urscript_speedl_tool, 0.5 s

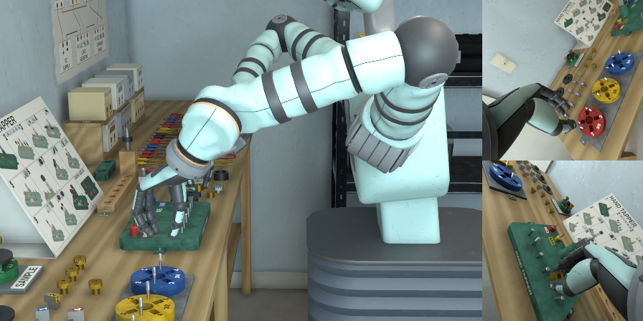R -107 522 1757, 1 100 1, -93 1 -38, 13, tips 12 23 105, 20 49 106, 6 49 106. L -122 400 1115, 0 100 0, 91 0 -40, 19, tips 13 -23 105, 20 -55 105, 5 -55 105. Base. Camera 617, 0 26 97, 100 1 0

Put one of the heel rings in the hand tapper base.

speedl(in_tool([0.167, 0.120, 0.012, 0.00, -0.01, -0.11]), a=5) # right
rq_move(253) # right
set_thumb([0.000, 0.000, 0.000]) # right
set_index([0.000, 0.000, 0.000]) # right
set_middle([-0.001, -0.002, -0.001]) # right
speedl(in_tool([-0.002, 0.001, 0.001, 0.00, 0.00, 0.00]), a=5) # left
rq_move(194) # left
set_thumb([0.000, 0.000, 0.000]) # left
set_index([0.000, 0.000, 0.000]) # left
set_middle([0.000, 0.000, 0.000]) # left
set_base([0.000, 0.000, 0.000])
